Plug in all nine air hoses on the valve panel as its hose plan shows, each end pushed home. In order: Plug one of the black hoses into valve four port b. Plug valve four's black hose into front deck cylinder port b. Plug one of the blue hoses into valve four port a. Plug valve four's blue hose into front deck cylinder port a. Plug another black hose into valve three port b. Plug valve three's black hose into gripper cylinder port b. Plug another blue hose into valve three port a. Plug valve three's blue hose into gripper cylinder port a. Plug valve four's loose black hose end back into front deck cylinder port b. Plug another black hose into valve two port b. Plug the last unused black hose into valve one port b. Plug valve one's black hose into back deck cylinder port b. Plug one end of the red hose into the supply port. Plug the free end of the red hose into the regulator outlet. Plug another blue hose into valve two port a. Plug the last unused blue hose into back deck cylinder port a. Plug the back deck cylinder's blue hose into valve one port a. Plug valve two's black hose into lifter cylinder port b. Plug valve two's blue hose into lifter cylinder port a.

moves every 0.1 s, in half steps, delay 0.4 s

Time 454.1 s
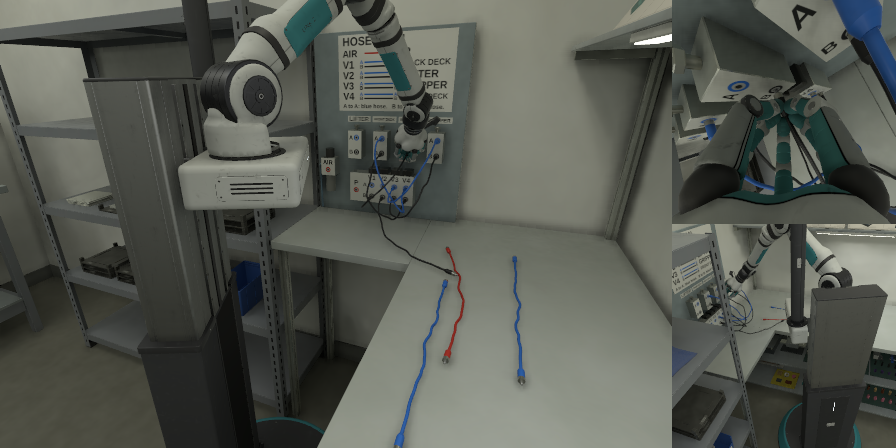C522 R561564573503569572460567437012t500487647i512496647m509511647r491511647l488496647e506451475

R495496496526512489500
R497498498528514489500r507496497
R497498498528514489500r508496496
R497498498528514489500m493496497
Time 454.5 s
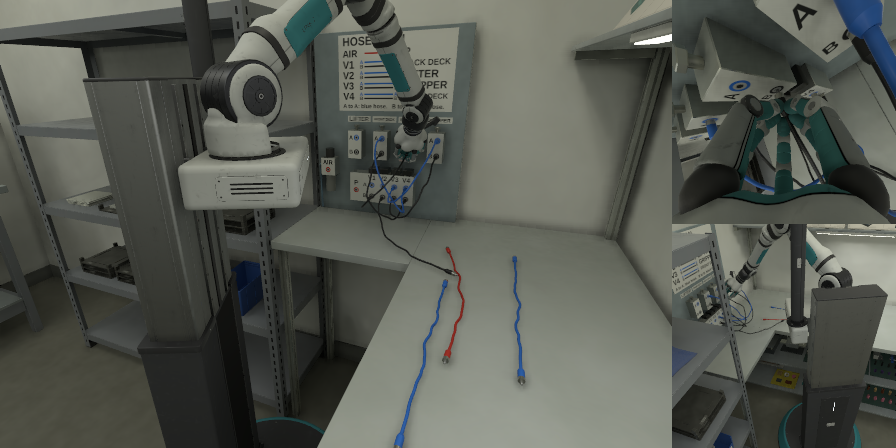C522 R560564573506565576459571443011t500487647i512496647m509511647r491511647l488496647e506450475

R498500499526516489500
R498500499526514489500m493497497
R500498500519510492500m493497497
Rm493498497
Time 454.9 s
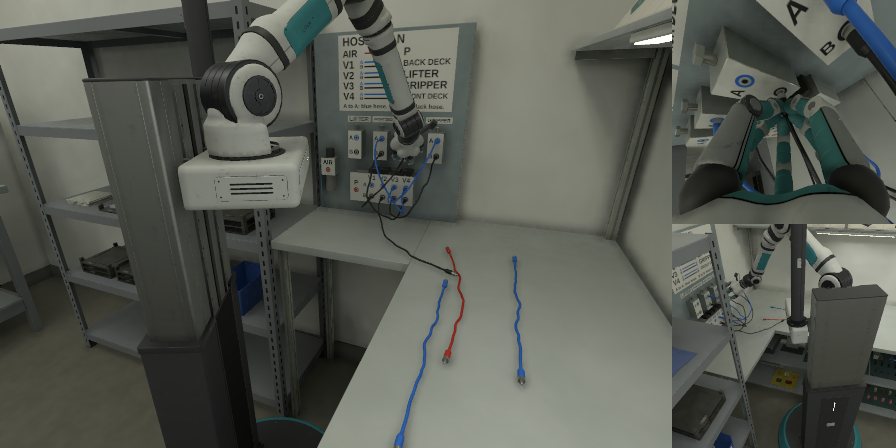C522 R560564573518548586460584462010t500487647i512496647m508510647r492510647l488496647e506452476

Rr509498497
hold
R499500502r509499497
R497504500m492499498
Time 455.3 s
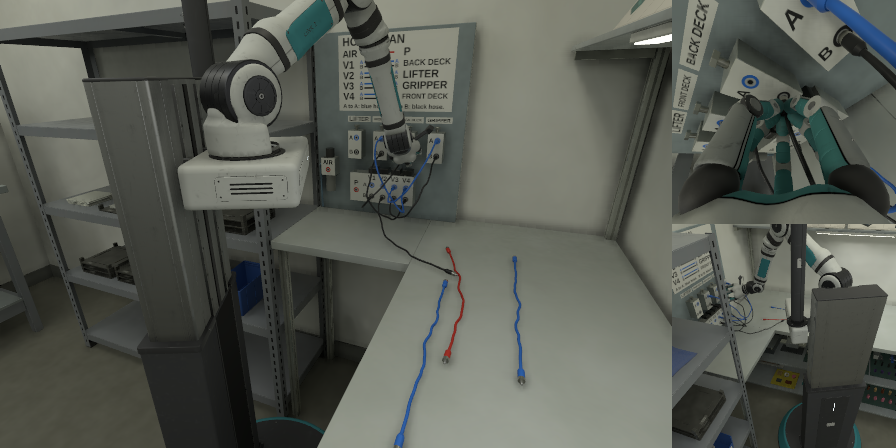C522 R560563573528534590462590478009t500487647i512496647m508509646r491509646l488496647e507454478

R494510501m492500498
Rr509500497
hold
R500496507m492500498r510500497
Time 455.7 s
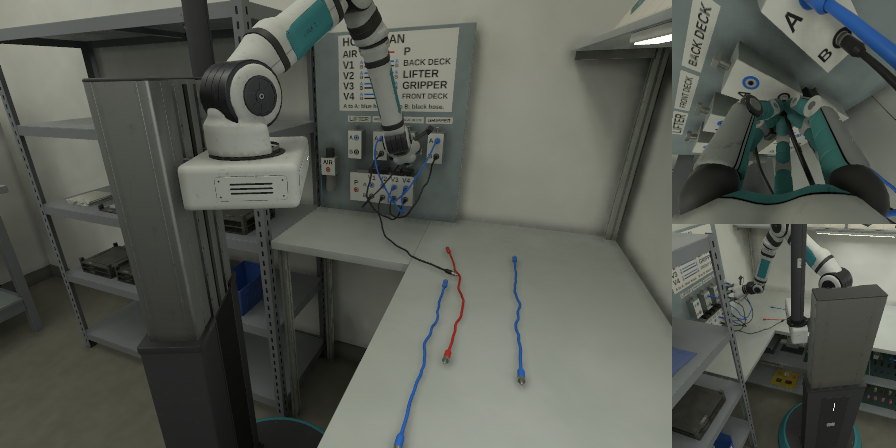C522 R560564572528533590463590479009t500487647i512496647m508509646r492509646l488496647e507455479

R504496515
R506496519m492501498r510500497
R507498520
R509498522r510501498
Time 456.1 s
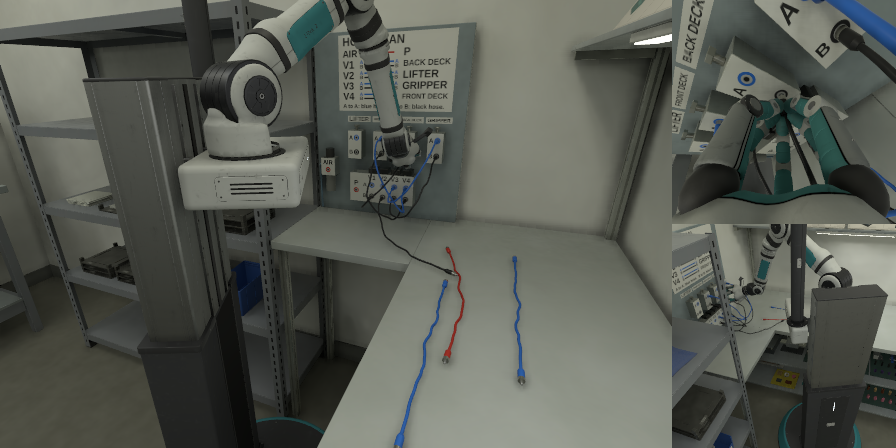C522 R560565573528533590463590479009t500487647i512496647m508509646r492509646l488496647e507456479

R509496522
Rr508498497
R500494500m499497499r501497499
R500492497i499500500m501497499r499497499
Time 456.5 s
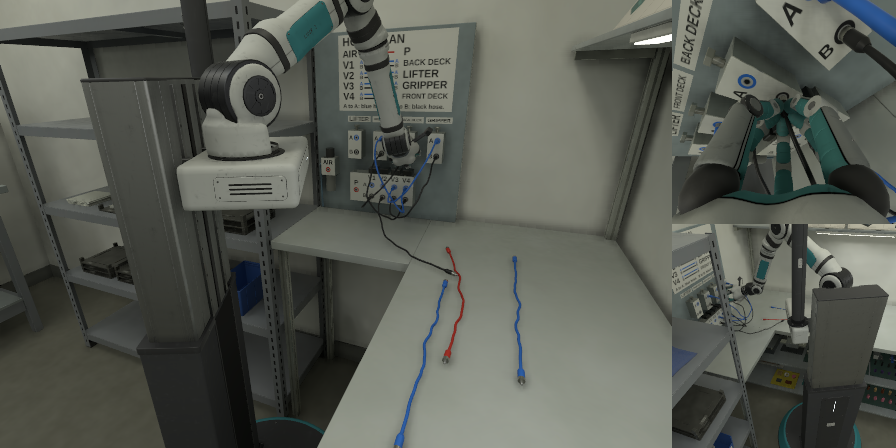C522 R560565575528533590463590478011t500487647i513496647m506513647r494512647l488496647e507457481

Rr498497499
Rm500496498r499496499
Rm500495498r500496498
R498496496m500494498r501495498
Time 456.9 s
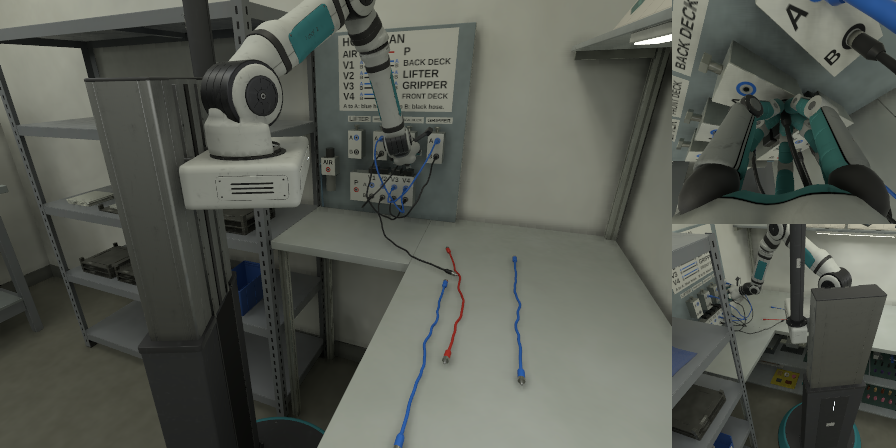C522 R561565577528533590463590479013t500487647i513496647m507514648r493514648l488496647e507457481

R492496487m499493497
R488496476r502495498
R485496469m497494497
R485496469m496494497r504496497
R488498476
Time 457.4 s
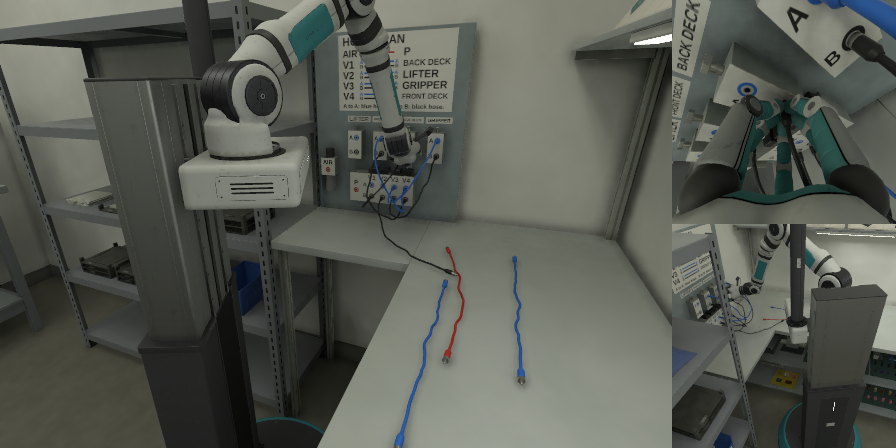C522 R561565577528533590463590479013t500487647i513496647m510513648r490512648l488496647e507457481

R490500483m497497498
R492500487m496498498r503497498
Rr503498498
R497498498m496499498
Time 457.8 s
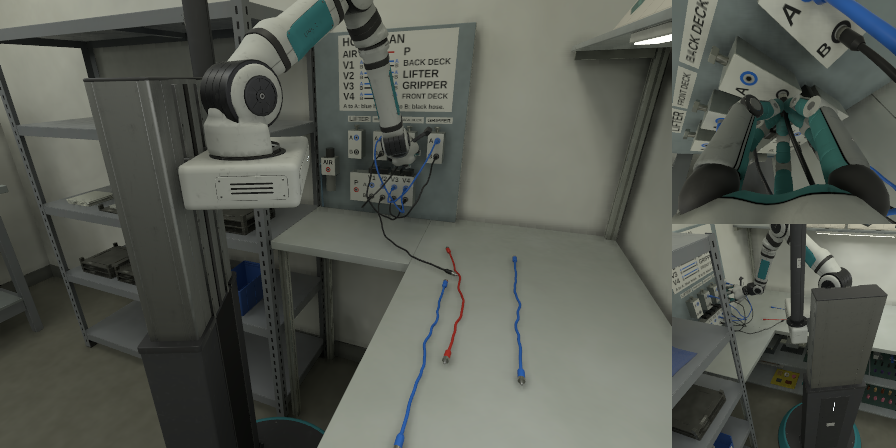C522 R559564571529533590463590479010t500487647i512495647m509509647r491510647l488496647e507455479

Rr504498498
Rm496500498
hold
Rr504499499
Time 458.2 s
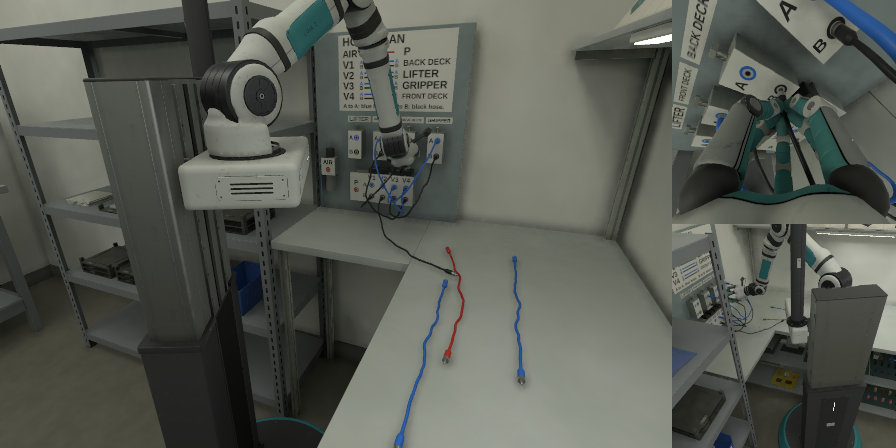C522 R558565570528533590463590479009t500487647i512495647m509509646r492510646l488496647e507454478

R498502499503496500500m495500499
R500506497504492498500
R501504498504494498500
R502498501m494500498r504498498
R499498504
R499498504m494500498
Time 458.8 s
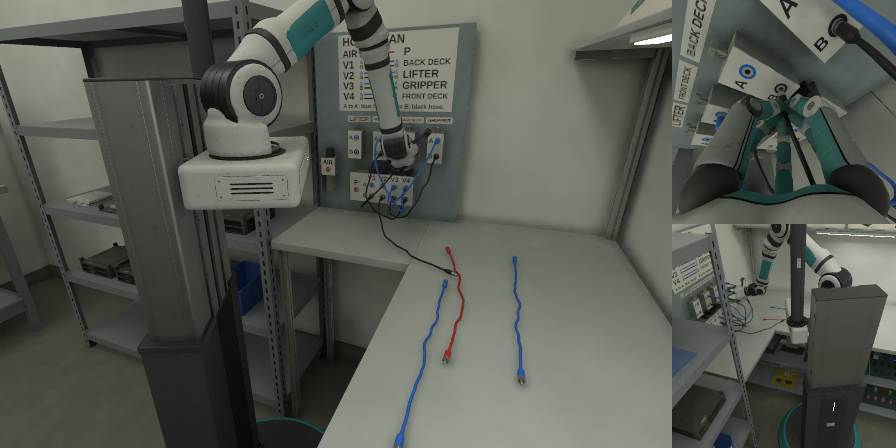C522 R558566570526531591464591479010t500487647i512495647m509510647r492510647l488496647e508456478

R500496503
R502496501m494500498
Rr505498498
Rm493500498
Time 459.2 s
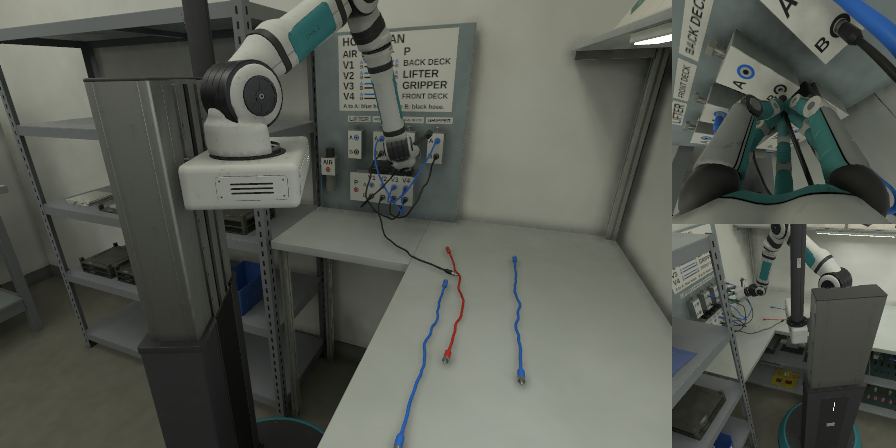C522 R559566571525530592464591480010t500487647i512495647m509510647r492511647l488496647e509457479

Rm493501498
hold
hold
R499496504
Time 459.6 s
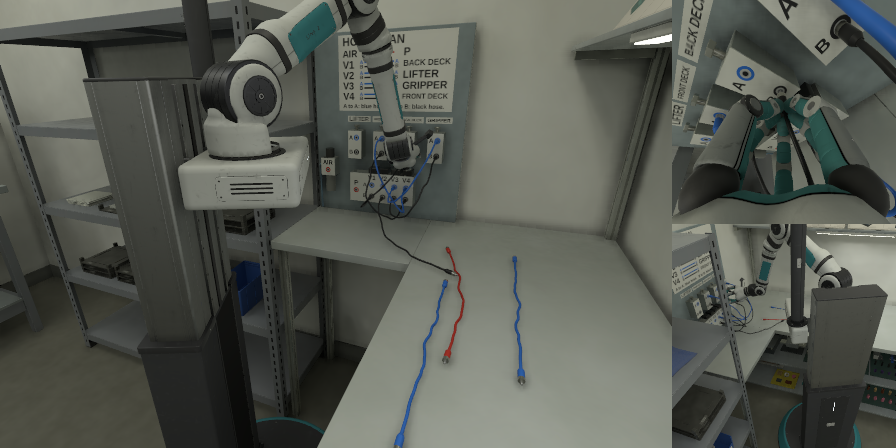C522 R559566571525531592464591479010t500487647i512495647m508510646r492511647l488496647e509457479

R501496506m493501499
R502494507
R501494508
R501496508
Rr506497499
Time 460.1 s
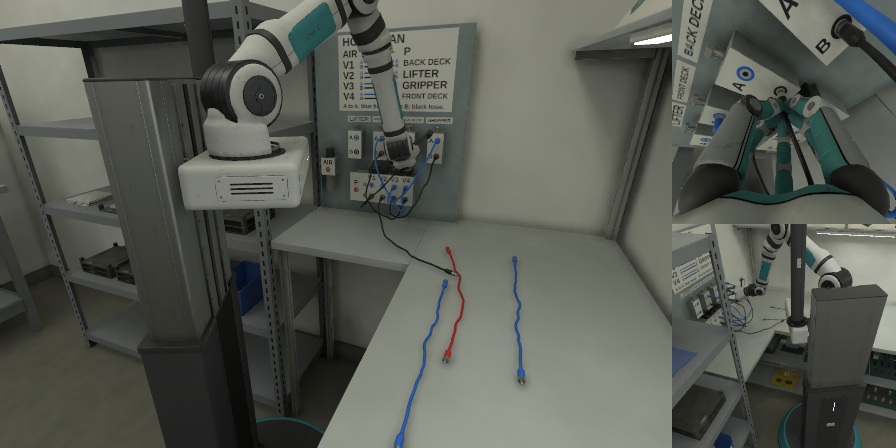C522 R559566572525531592464591479010t500487647i512496647m508510646r492511646l488496647e509457479

hold
hold
R500496503r505498498
Rm501499500
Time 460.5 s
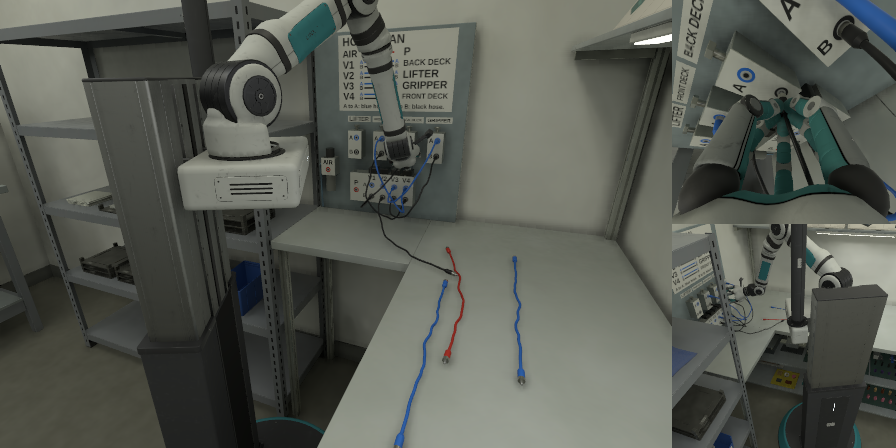C522 R559566572525531592464591479010t500487647i512496647m507510646r492511646l488496647e509458479

Rt500501500m502499500r501499499
Rm502499500r499500499
Rm500498499r500498499
Rm497495499
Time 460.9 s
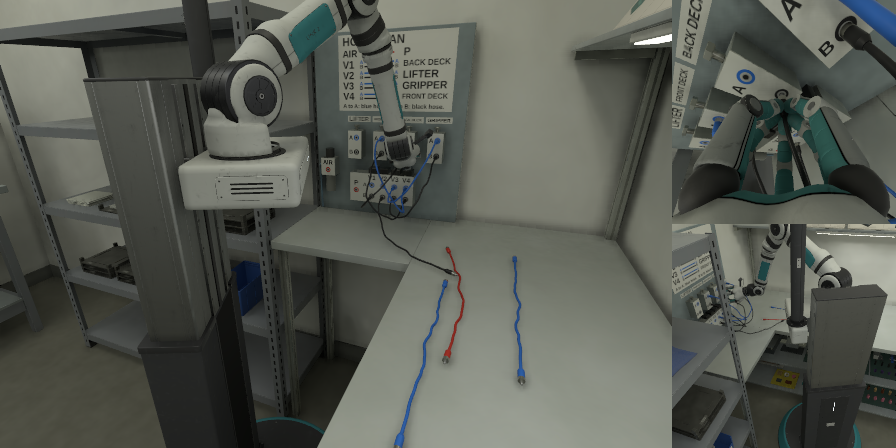C522 R560566573525531592464591479010t500487647i513496647m505512647r494511647l488496647e509458480

R498498499m498496500r500499500
R500498500t500512493i484505490m491487490r509487490l515504490
R500498503t500525482i467511472m481472472r520472472l533510473
R500498503t500535469i457514452m474463450r527463451l543514452
Rt500535469i457514451m474463449r527463450l543514451
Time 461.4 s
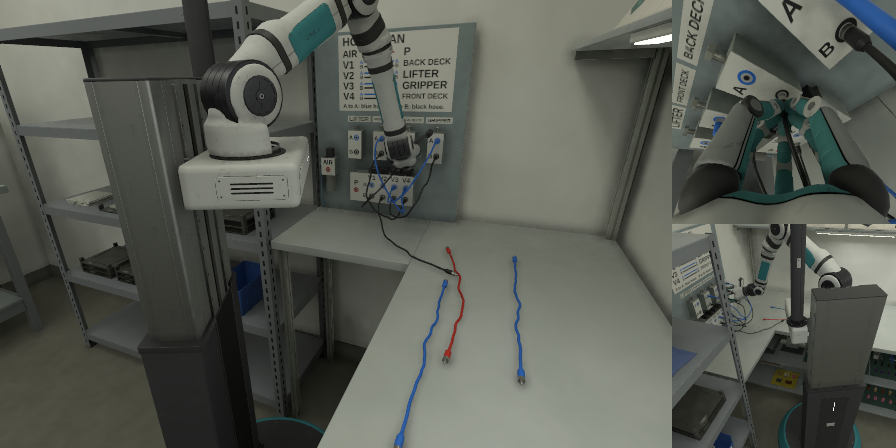C522 R560566573525530592464591480009t500487647i513496647m507510647r493511647l488496647e509458480

Ri458513452l542513452
R499500502t500530474i460512457m475465454r525464454l540512457
Ri460512456m474464453r526463453l541511456
Rt500531473i459512455m474464451r526463452l541512455
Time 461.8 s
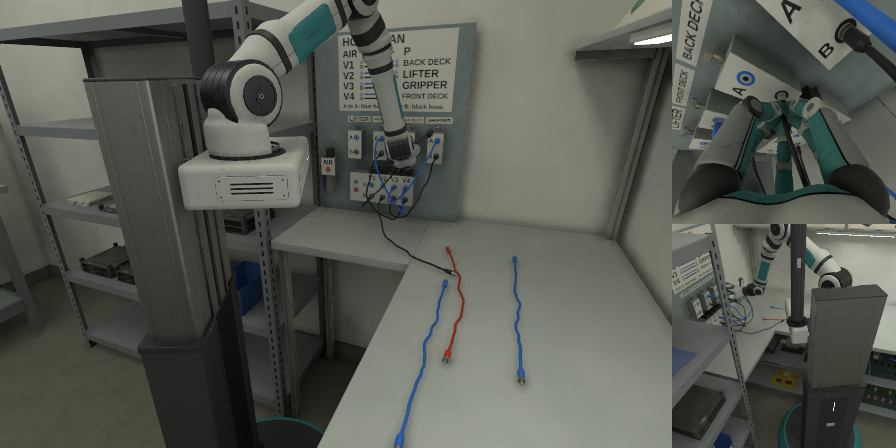C522 R560566573525530592464591480003t500491644i509498644m506508646r494509645l491498645e509458480

Rt500531472i459512453m474464450r526463450l542512453
R500500507
R502500511
R504498515
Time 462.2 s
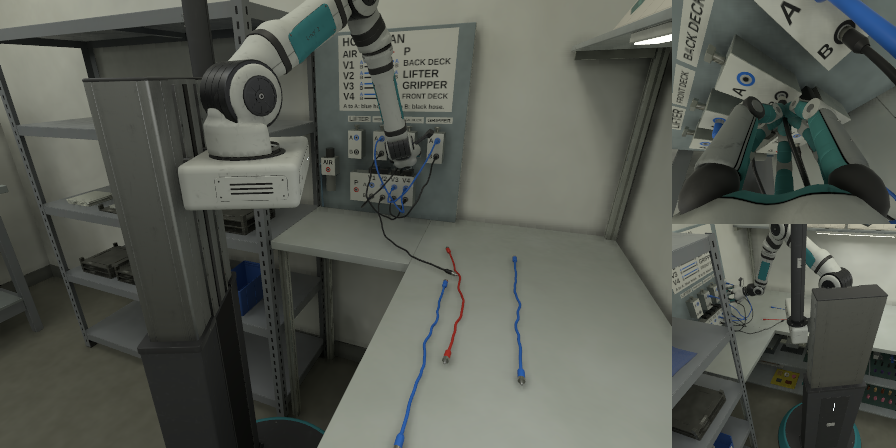C522 R560566573525530592464591480003t500492644i509498644m506509646r494509646l491498644e509458480

R506500519
R506500519
hold
hold
R502498511
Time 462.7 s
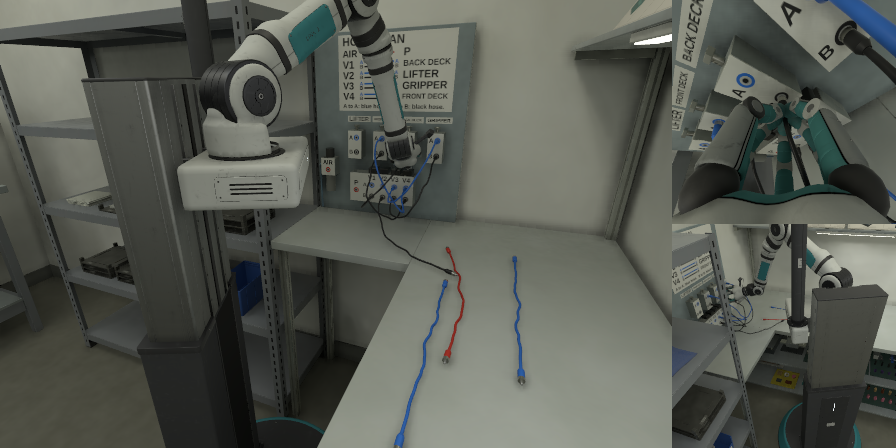C522 R561566574525530592464591480003t500493643i509499644m506509646r494509646l491498644e509459480

hold
R501498508
R501496506
R499496502
R497496498
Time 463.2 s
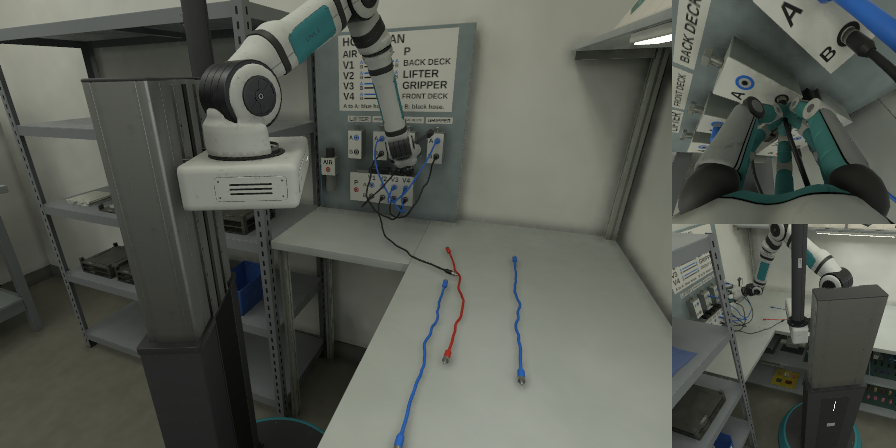C522 R561566575525530592464591480003t500493643i509499644m506509646r494510646l491499644e509459481

R495496496
R495496496
Rt500530473i459512454m474464451r526463451l541511454
Rt500526479i463510464m477467461r523466461l537510464
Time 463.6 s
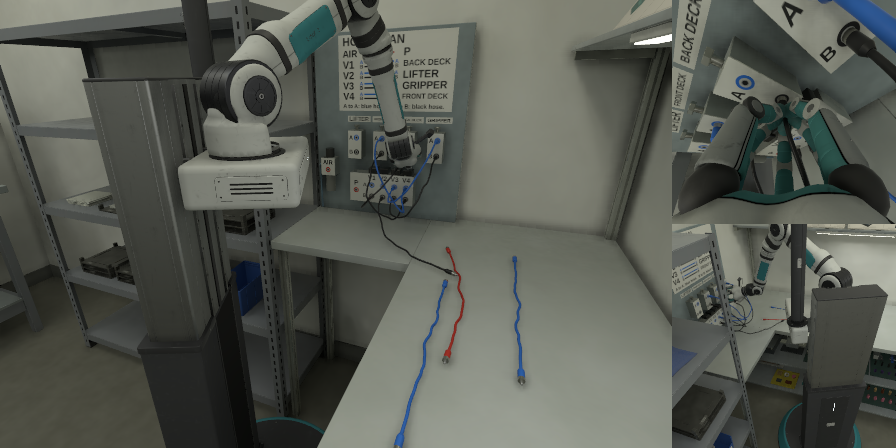C522 R561566575525530592464591480003t500493643i509499644m506509646r494509646l491499644e509459480

Rt500522483i468509471m479471468r521470468l533509471
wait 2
Rt500517488i474507478m483476475r517475476l527507478
R497498498t500500497i493501493m495492491r505492491l507501493
Rt500483502i513494501m508510499r492509499l487495501
Rt500484503i513495502m508510501r492510501l487495502
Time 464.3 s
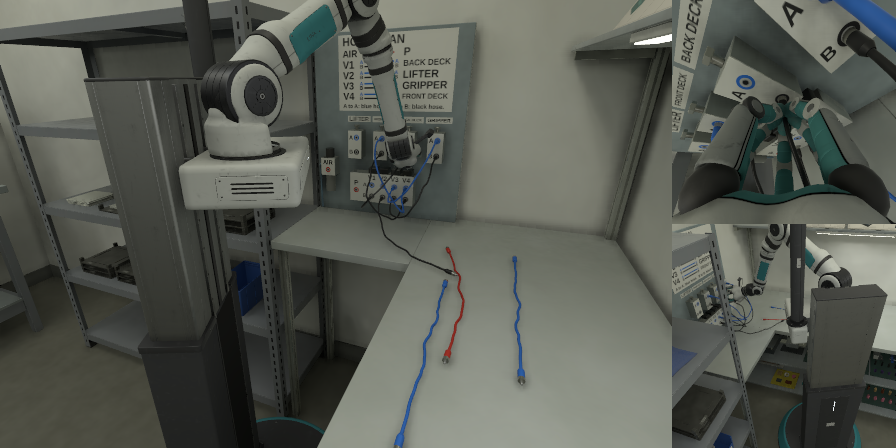C522 R561566575525530592464591480003t500492644i509498644m506509646r494509646l491498644e509458480

R499490494t500493504i507497504m504506503r496505503l493497504
R502484491t500498502i504499503m503504503r497504503l496498503
R500478490t500498501i504499501m502503501r498503501l496498501
R501474488t500493500i507498500m504506500r495506500l493498500
R502478491t500491500i509497500m505507500r495507500l491497500
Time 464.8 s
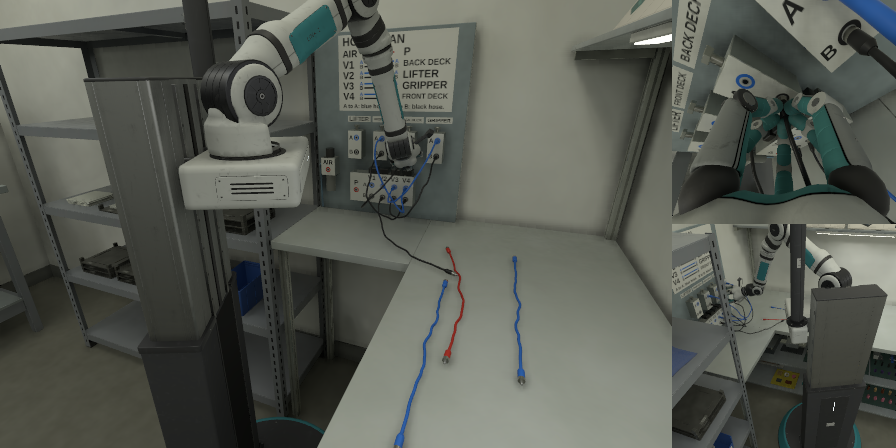C522 R561566575525530592464591480025t500478646i518494645m512516645r488516645l482494645e509458480

R499488494l493498500
R498496496
hold
hold
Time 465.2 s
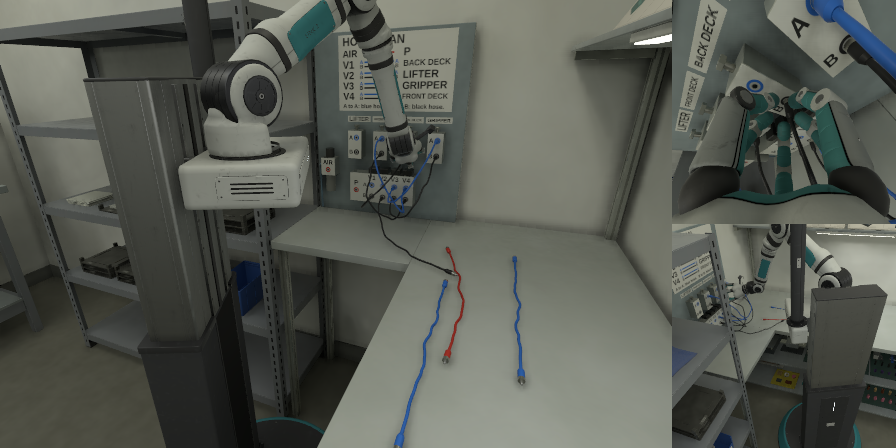C522 R561562573525530592464591480031t500476647i522493647m514519647r486519647l478493647e508455478

R496482482
R492468464499504502500
R490466443494508505500
R490474426488512509500
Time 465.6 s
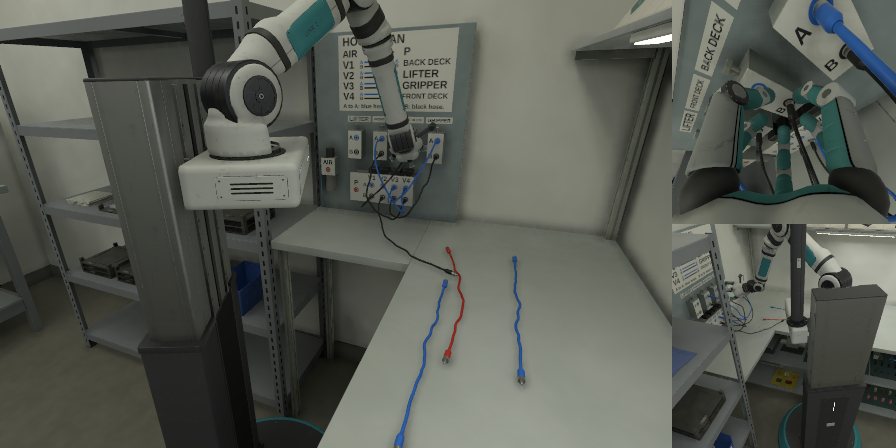C522 R561560573525530592464591480044t500469647i529491647m518524647r482524647l471490647e508454477

R493488415485516514500
R496504412480520517500
R496514412477522520500
R496518415477522520500
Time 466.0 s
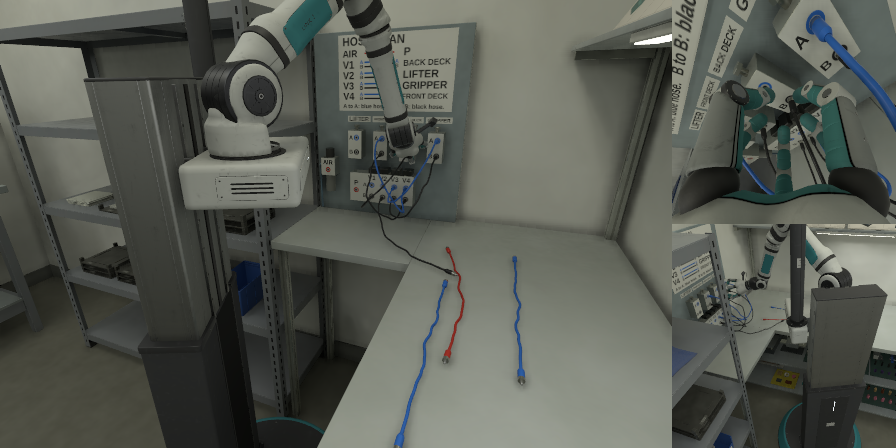C522 R560555563528534590461589478044t500469647i529491647m518525647r482524647l471490647e504445470

R498520416478522519500
R498522416478522519500
R496524418477522518500
R498524419477524518500
